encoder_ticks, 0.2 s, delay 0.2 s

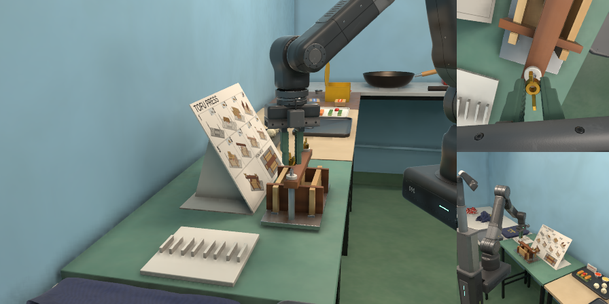R joints -8 33 94 1 53 -78, 515 0 155, 0 1 -100, -100 7 0, 17. Torso joints 491. Base. Camera 826 928 438, -18 -95 -26, -98 19 -3
1957,2427,3119,2056,2646,1158,17,491,0,0,2048

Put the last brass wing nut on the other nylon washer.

1956,2434,3123,2056,2636,1159,0,491,0,0,2048
